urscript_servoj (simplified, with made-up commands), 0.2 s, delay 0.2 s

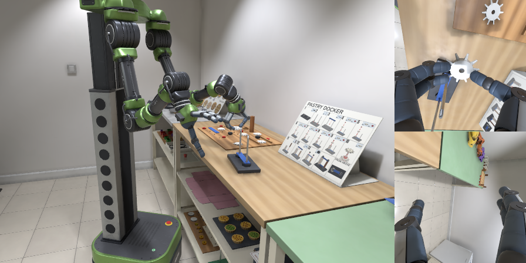R joints 35 9 121 0 -106 -1, 533 -537 226, 73 -50 -45, 38 -25 89, 126, tips 0 -75 146, 12 74 147, -12 74 147. L joints -36 28 85 -41 -95 -118, 584 -53 132, 4 3 -100, 81 59 6, 30, tips 0 24 129, 12 -23 130, -12 -25 131. Torso joints 676. Base. Camera 691 -1395 482, -22 94 -26, 97 23 1
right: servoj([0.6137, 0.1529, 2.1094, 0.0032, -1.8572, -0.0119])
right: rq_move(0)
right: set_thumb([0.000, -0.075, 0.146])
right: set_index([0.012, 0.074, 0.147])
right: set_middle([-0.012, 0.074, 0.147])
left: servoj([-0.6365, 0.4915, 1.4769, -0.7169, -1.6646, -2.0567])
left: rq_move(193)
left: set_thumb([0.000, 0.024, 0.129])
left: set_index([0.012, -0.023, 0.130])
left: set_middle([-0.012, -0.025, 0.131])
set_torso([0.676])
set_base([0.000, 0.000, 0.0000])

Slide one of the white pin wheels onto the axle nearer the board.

right: servoj([0.6132, 0.1522, 2.1113, 0.0033, -1.8579, -0.0119])
left: servoj([-0.7321, 0.7264, 1.1687, -0.7656, -1.6680, -1.9310])
left: rq_move(224)
left: set_thumb([0.000, 0.022, 0.128])
left: set_index([0.012, -0.020, 0.130])
left: set_middle([-0.012, -0.022, 0.130])
set_base([0.000, 0.000, 0.0002])
